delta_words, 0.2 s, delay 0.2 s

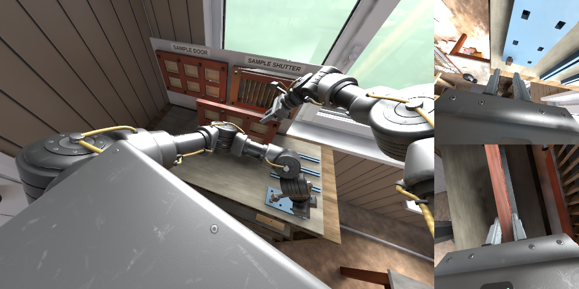R 214 471 484, -47 87 18, 36 0 93, 22. L 361 628 125, 53 82 -21, 36 0 93, 29. Base. Head 34 54. Camera 709, 0 81 58, 100 0 0

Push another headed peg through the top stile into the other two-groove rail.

R left 1 down 8 tipnear 1 close 22 L right 1 down 13 away 3 tipaway 0 B500500500 E500500
